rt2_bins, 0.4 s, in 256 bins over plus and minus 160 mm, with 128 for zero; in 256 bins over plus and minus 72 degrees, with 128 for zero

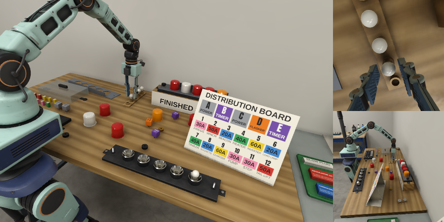R 623 -64 55, -1 0 -100, -7 -100 0, 38. Base. Camera -302 -611 558, 82 29 -49, 37 -93 8

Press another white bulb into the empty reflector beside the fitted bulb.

0 128 128 127 128 128 128 233 128 128 128
